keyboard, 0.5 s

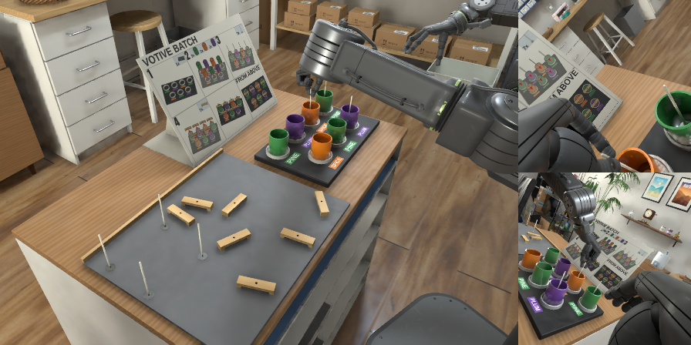R 480 475 1150, -34 90 -28, -94 -34 5, 81, tips 13 -10 103, 18 89 104, 3 90 105, -11 90 102, -24 88 86. L 150 545 1060, 0 100 0, 67 0 -74, 0, tips 13 -33 104, 14 -46 105, 5 -36 61, -8 -34 54, -18 -33 49. Base. Camera 662, 0 62 79, 100 -1 0

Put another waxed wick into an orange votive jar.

L> f5 s1
